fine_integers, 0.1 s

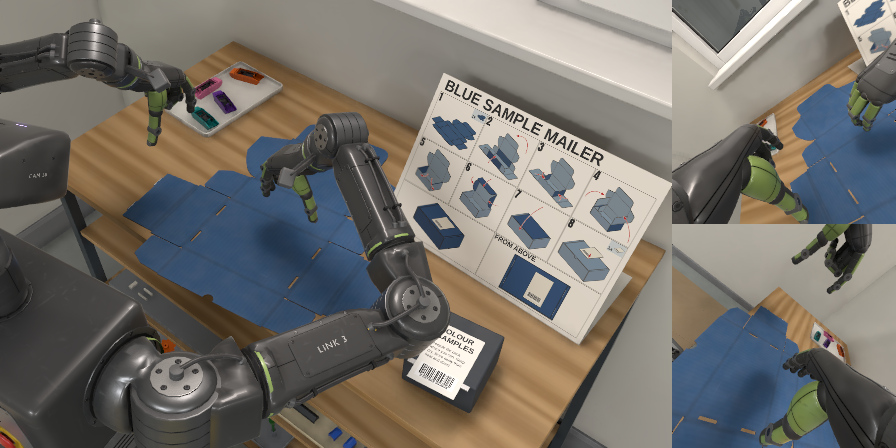R 504 -59 123, 0 -1 -100, 17 99 -1, 91, tips 15 -6 124, 21 99 126, 4 102 125, -12 101 122, -28 100 104. L 476 153 235, 1 0 -100, -100 2 -1, 60, tips 15 7 124, 15 -93 124, 6 -44 74, -10 -40 66, -22 -39 59. Base. Camera -202 -567 999, 59 35 -73, 51 -86 0
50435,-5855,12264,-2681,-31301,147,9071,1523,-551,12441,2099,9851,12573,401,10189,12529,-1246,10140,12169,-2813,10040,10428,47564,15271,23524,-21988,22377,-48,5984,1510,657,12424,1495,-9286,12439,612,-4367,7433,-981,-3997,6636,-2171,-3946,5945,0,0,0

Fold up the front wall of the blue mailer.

50849,-4629,7676,-1974,-31275,140,8343,1519,-177,12439,2101,9558,12563,401,9743,12529,-1247,9700,12168,-2812,9785,10559,46980,14106,19418,-20963,23373,-738,4494,1515,-364,12378,1548,-8127,11156,644,-4309,7489,-1034,-4041,6654,-2158,-3940,5992,-5,8,-1
